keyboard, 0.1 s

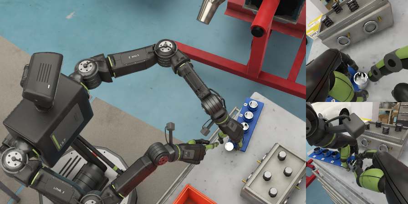R 88 1701 764, 27 75 60, 94 -8 -33, 0, tips 33 78 95, 29 109 121, 6 40 64, -10 38 59, -22 38 54. L 205 1758 781, -7 100 -7, -89 -3 45, 31, tips 15 -15 124, 16 -79 125, 7 -44 74, -10 -41 66, -22 -39 60. Camera 2719, -5 87 49, 100 5 0

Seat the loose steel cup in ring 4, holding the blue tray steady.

L> f1 x1
